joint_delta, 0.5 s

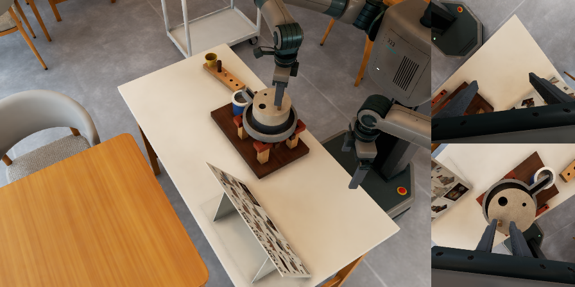R joints 114 27 -93 98 -69 94 -64, 579 -96 305, 1 0 -100, -70 -71 0, 32. L joints 120 44 -106 114 -69 86 34, 529 221 256, 0 0 -100, 54 84 0, 128. Torso joints 618. Base. Camera 1174 585 1258, -27 -53 -81, -87 49 -4

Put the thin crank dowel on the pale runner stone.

R519686493565492547360505 L499500500500499500500500 B500500500
